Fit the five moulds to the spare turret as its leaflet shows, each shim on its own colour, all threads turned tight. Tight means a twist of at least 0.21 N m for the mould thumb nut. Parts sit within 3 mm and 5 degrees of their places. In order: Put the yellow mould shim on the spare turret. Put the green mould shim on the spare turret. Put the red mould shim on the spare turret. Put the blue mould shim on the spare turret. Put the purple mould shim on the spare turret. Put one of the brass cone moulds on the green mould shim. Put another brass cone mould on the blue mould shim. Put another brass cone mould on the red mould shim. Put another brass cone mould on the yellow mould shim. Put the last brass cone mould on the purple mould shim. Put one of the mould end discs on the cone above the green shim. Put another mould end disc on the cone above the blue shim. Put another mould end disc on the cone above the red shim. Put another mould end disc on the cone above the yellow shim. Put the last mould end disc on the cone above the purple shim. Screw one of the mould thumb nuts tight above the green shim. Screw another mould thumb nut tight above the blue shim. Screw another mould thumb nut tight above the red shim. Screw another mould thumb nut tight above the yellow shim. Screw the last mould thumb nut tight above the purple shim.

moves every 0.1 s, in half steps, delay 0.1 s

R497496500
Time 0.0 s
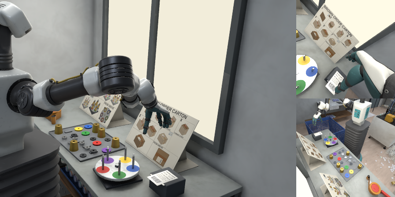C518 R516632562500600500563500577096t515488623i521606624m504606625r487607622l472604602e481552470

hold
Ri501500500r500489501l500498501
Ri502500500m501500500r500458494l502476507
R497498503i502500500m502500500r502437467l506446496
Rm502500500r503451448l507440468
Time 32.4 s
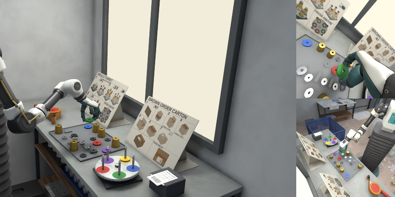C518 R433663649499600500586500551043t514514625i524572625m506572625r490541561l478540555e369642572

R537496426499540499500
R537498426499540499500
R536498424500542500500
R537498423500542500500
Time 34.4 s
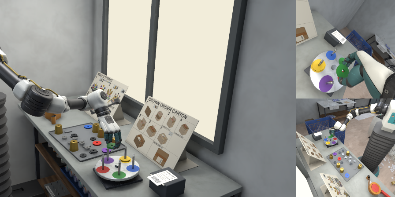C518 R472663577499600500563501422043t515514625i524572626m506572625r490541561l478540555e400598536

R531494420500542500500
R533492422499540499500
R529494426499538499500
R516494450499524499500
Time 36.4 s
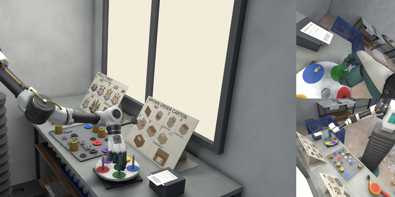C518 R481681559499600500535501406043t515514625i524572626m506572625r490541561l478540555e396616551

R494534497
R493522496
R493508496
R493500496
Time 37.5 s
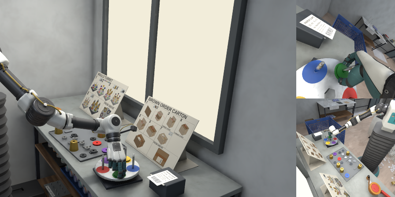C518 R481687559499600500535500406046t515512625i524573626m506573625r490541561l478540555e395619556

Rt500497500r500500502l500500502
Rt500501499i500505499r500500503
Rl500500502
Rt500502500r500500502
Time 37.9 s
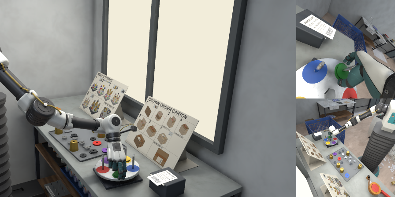C518 R481687559499600500535500406058t515510624i524583625m506582625r490541563l478540557e395619556

Rt500501500r500500502
Rl501499501
hold
R493482496
R493462496
R494434495l500500501
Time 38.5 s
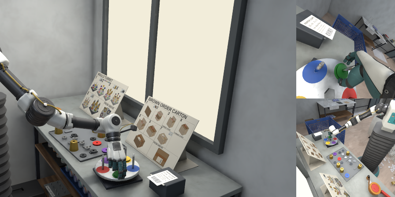C518 R481684559499600500535500406056t515511624i524583625m506582625r490541566l479539559e395618553

R494410495
R489402509500494500500
R477412538500482500500
R462436566500470500500
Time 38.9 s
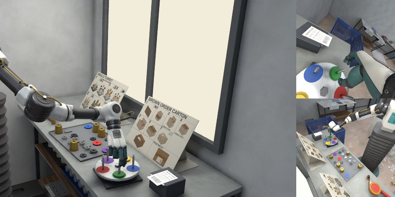C518 R480668562500600500540500408056t515511624i524583625m506582625r490541566l478539560e399606542

R454458585500464500500
R450474595503462500500
R451484599503462500500
R454490596503462500500
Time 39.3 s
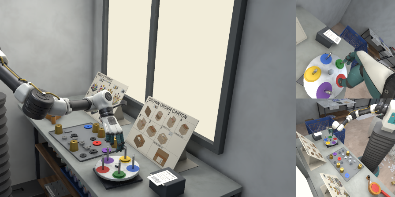C518 R473663578500600500559500419056t515511624i524583625m506582625r490541566l478539560e399605540

R455494592500464500500
R465496568500474500500
R479498535500486500500
hold
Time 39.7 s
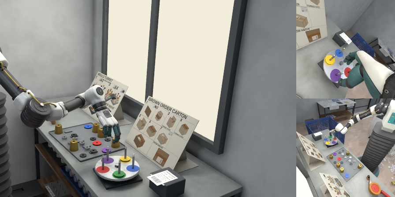C518 R466662596500600500575500434056t515511624i524583625m506582625r490541566l478539560e393619548

hold
hold
hold
hold
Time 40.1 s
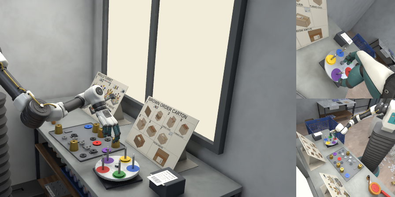C518 R466662595500600500575500434056t515511624i524583625m506582625r490541566l478539560e393619548

R494496495
hold
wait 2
B500500499
B500500489
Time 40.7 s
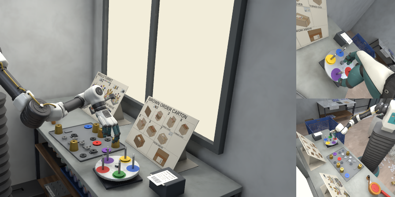C518 R466663595500600500575500434056t515511624i524583625m506582625r490541566l478539560e393618548

B499501474
B499501464
B499501468
B499500483
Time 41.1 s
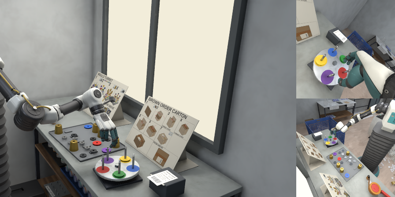C518 R464662581500600500570500428056t515511624i524583625m506582625r490541566l478539560e389618542

hold
R503500508500500500500
hold
hold
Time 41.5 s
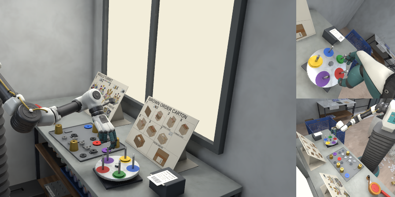C518 R465663579500600500569500427056t515511624i524583625m506582625r490541566l478539560e387620541

hold
hold
hold
hold
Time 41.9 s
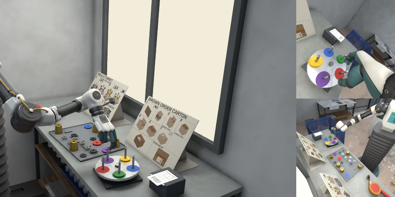C518 R465662578500600500568500427056t515511624i524583625m506582625r490541566l478539560e387620541

R497496500
hold
R496496504500498500500t500499500i500501500m500501500
R486496533500488500500
R475498569500478500500
R467500597500468500500
R465500608500464500500
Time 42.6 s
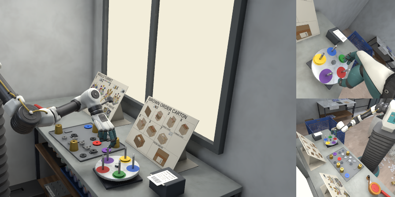C518 R463663584500600500573500432058t515511624i524583625m506583625r490541566l478539560e385624545

R465502608500464500500
R465504608501464499500
R465506605501464499500
R465508605500464500500
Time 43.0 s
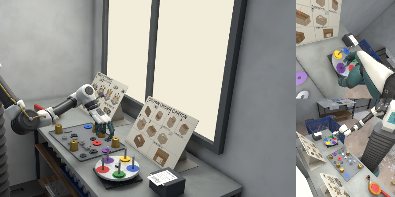C518 R456664608500600500589500455058t515510624i524583625m506583625r490541566l478539560e376636566

R465512605500464500500
R465514605501464499500
R465518605501464499500
R465524605501464499500
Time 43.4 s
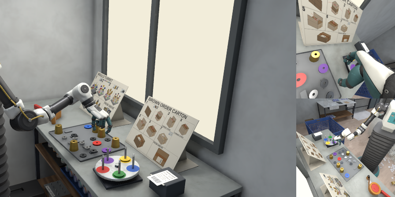C518 R449667629500600500597500478058t515510624i524583625m506583625r490541566l478539560e368640582

R466534601500464500500
R467544594500464500500
R472560579500464500500
R476578562501464499500
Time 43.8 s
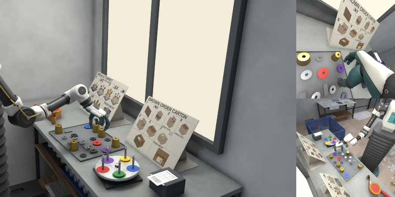C518 R444673647500600499600500499058t515510624i524583625m506583625r490541566l478539560e362640592

R485588538503474500500
R494582513503486500500
R497554500
hold
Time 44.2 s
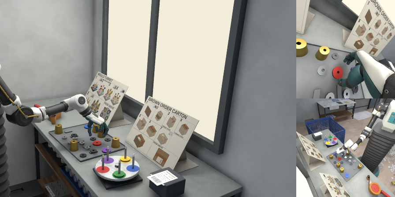C518 R441691656500600500598500518058t515510624i524583625m506583625r490541566l478539560e359641595

R499500499
hold
hold
hold
hold
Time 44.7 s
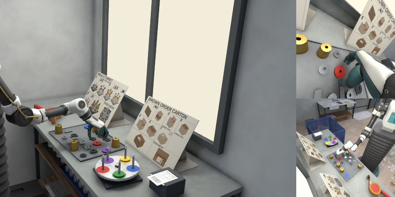C518 R441693655500600500598500518058t515510624i524583625m506583625r490541566l478539560e359641595

R500496500
hold
R499494501
hold
hold
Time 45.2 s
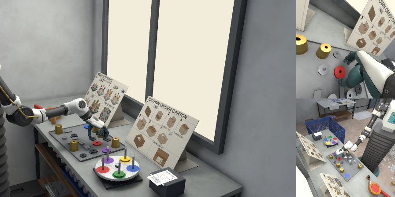C518 R442692656500600500598500518058t515510624i524583625m506583625r490541566l478539560e359641595

hold
R496508499
R496520499500498500500
R496526499
R496524499
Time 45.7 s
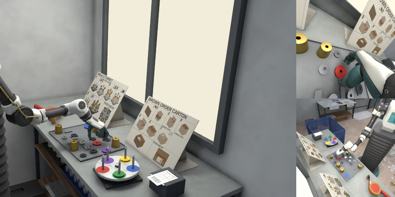C518 R441695655500600500598500519058t515510624i524583625m506583625r490541566l478539560e359641595

R497518500
R496516499
hold
R499502499
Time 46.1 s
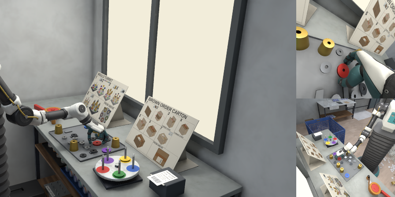C518 R441699655500600500598500519058t515510624i524583625m506583625r490541566l478539560e359640596

hold
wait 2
Rt500506500i500494500m500496500
R496500499
Rm500495500
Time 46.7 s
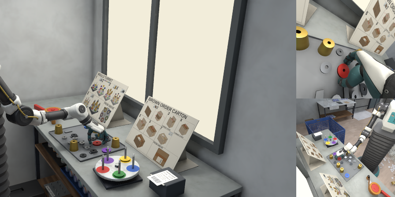C518 R441699656500600500598500519054t515511624i524580625m506581625r490541566l478539560e359640596

Rt500505500i500495500m500496500
Ri500495500m500496500
Rt500505500m500496500
Ri500496500m500496500
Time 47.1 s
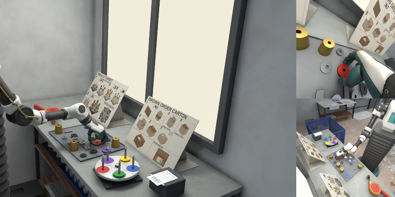C518 R441699656500600500598500519046t515514624i524575625m506576625r490541566l478539560e359640596

Rt500501500i500496500m500496500
Rt500502500i499500500m501500500
Rt500505500i499500500m500499500r500500499l501500498
Rr500500497
Rt500506500i500498500l500500497
R497498497m500498500r500500497
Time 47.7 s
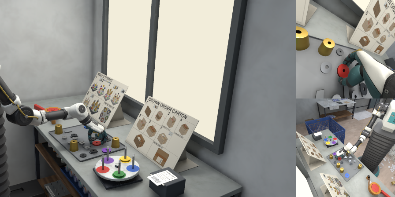C518 R441699656500600500598500519045t515515625i524574625m506574625r490541564l479539558e359640596

R497490497
R499482499t501506499r500501498l500501498
R499472499
R497460500
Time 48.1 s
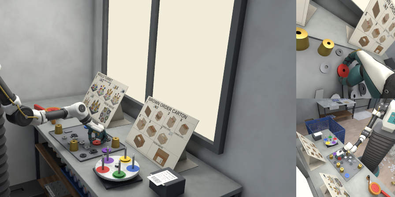C518 R441698655500600500598500519044t515516625i524574626m506575626r490541561l478540556e359641596

R497446500
R500428494499506499500
R502410483499516499500
R508406461500528500500
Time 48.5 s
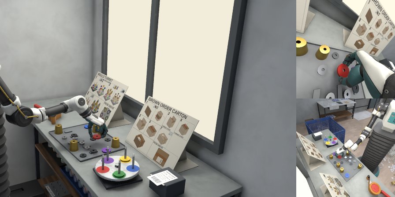C518 R441684654500600500599500514044t515516624i524574626m506575626r490541561l478541555e359641595

R513416434500534500500
R521432411499538501500
R523448400499538501500t499505500i500497500m500497499
R524460395500538500500
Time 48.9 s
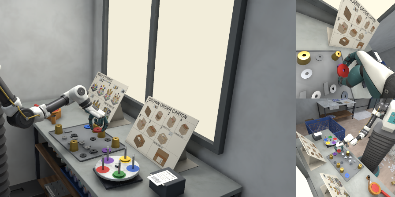C518 R445670639500600500600500490044t515516624i524574626m506575626r490541561l478541555e364641587

R524470390500540500500
R525472388499540501500
R525476388499540501500
R525480388497538500500
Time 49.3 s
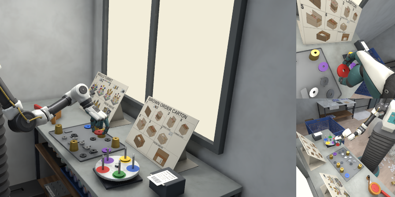C518 R450666620499600500594501467044t514515625i524573626m506574625r490541561l478541555e369640575

R524486390499538499500
R525486388500538500500
R525488388500538500500
R527490387499540501500t501505499
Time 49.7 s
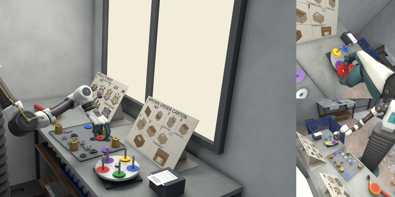C518 R455664598500600500583500444044t514515625i524573626m506574625r490541561l478541555e377634557

R524492390499540501500
R524492393500538500500
R523492397499536499500
R517494421499528499500
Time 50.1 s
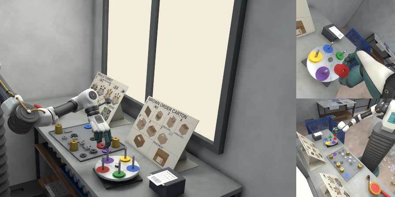C518 R460663576499600500565501424044t515515624i524573626m506574625r490541561l478541555e386620539

R506494460
R500496492
hold
hold
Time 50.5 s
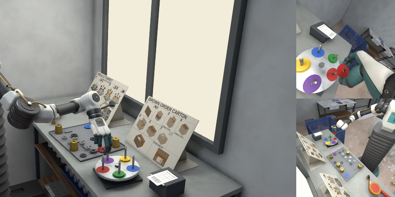C518 R462663569500600500558500419044t515515624i524573626m506574625r490541561l478541555e389611531

hold
hold
hold
R497498500
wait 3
R500508500
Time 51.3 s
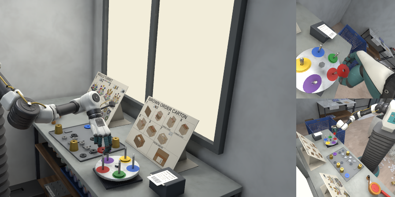C518 R462663569500600500558500419044t515515624i524573626m506574625r490541561l478541555e389611531

R501520501
R501522501
R499514501
R497510500
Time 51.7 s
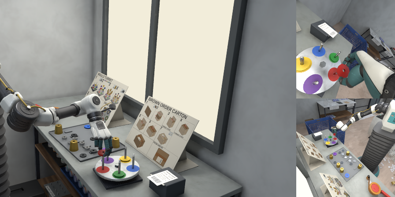C518 R462667569500600500558500419044t515515624i524573626m506574625r490541561l478541555e387615534

R497512500
R497520500
R497530500
R497548500
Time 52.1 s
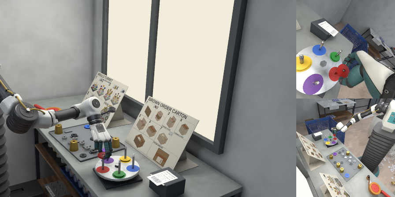C518 R462672569500600500558500419044t515515624i524573626m506574625r490541561l478541555e385619536

R497560500
R497562500
R499550501
R497536500
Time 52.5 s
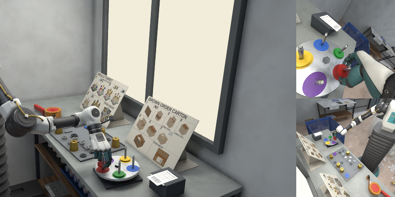C518 R462682569499600500558500419044t515515624i524573626m506574625r490541561l478541555e382625541

R497522500
R497510500
hold
hold
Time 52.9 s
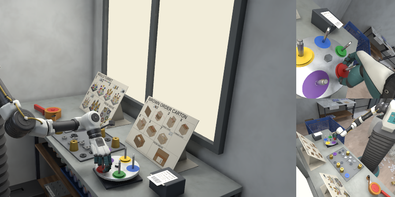C518 R462687569500600500558500419044t515515624i524573626m506574625r490541561l478541555e380628544

hold
Rt501503500i500499500m500499500
Rt500501500i500500501m500499500
Rt500498500i500502500m500502500
Rt500496500i500505500m500504500
Rt500493500i500511499m500508500r500500501l500500501
Rt500497500i499511499m500506500r500499503l500500502
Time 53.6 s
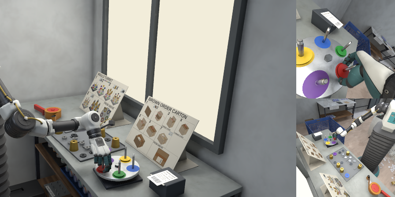C518 R462687569500600500558500419048t515513624i524575626m506577625r490541561l478541555e380628544

Ri499508499
Rt500502500i499500500r500499503l500500502
Ri500497500r500500502
Rr500500502
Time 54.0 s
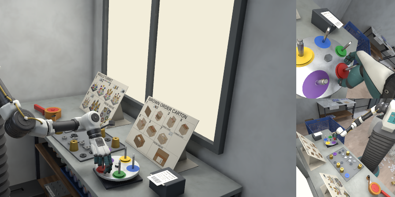C518 R462687569500600500558500419058t515510624i523585625m506582625r490540564l478540557e380628544

R499482499l501499502
R499456499
R500424500500498500500
R499400501500494500500
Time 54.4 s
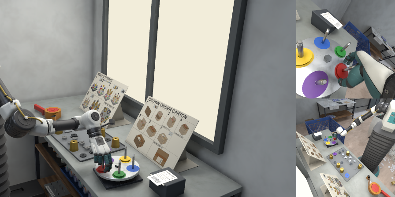C518 R462682569500600500558500419056t515511624i524583625m506582625r490540566l479540559e382625540

R501400517500474500500
R505422542501444501500
R511450566500422503500
R511470580500414500500
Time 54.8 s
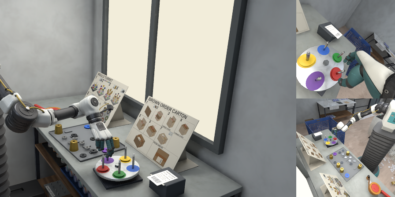C518 R463666574500600500576500435056t515511624i524583625m506582625r490540566l479539560e388612530

R514480586500412500500
R514488586501412499500
R516492587503412500500
R516494587503412500500
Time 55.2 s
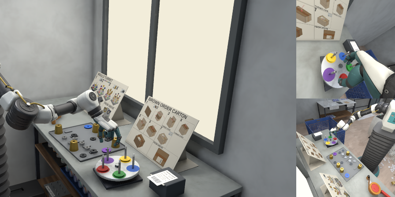C518 R466663590499600499599501489056t515511624i524583625m506582625r490540566l479539560e388612531

R512494570501430499500
R506496538501462499500
hold
hold
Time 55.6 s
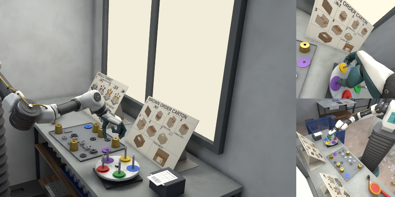C518 R469663601499600499596501528056t515511624i524583625m506582625r490540566l479539560e389614535

hold
R497496500 B500500501
B499501507
B498501519
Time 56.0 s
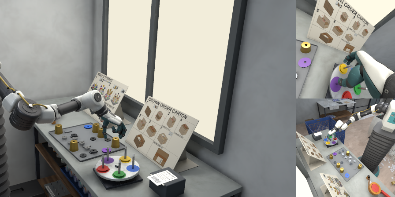C518 R469662602500600500596501528056t515511624i524583625m506582625r490540566l479539560e389614535

B497502533
B496503546
B495504558
B494504567
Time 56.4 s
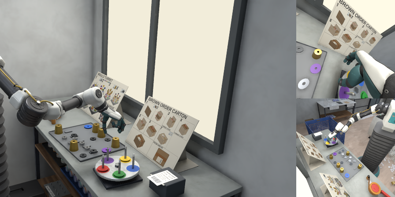C518 R466663620499600500592501538056t515511624i524583625m506582625r490540566l479539560e392614542

B493504572
B493504575
B493505576
B493506574
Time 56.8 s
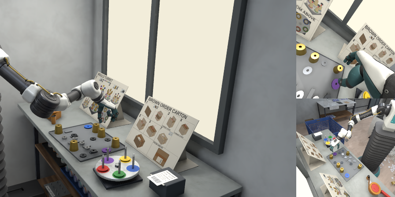C518 R453662654500600500582501557056t515511624i524583625m506582625r490540566l479539560e399612562

B493506570
B493505562
B494504555
B496503544
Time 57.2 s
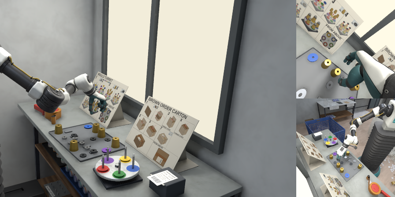C518 R434662683500600499569501572056t515511624i524583625m506582625r490540566l479539560e399614584

B497502531
B498501516
hold
hold
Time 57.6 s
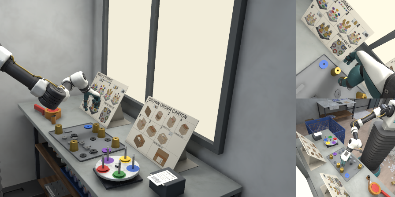C518 R425663694500600499563501577056t515511624i524583625m506582625r490540566l479539560e397614594

hold
hold
hold
R486502528500484500500t500499500i500501500m500501500
R473510554500468500500
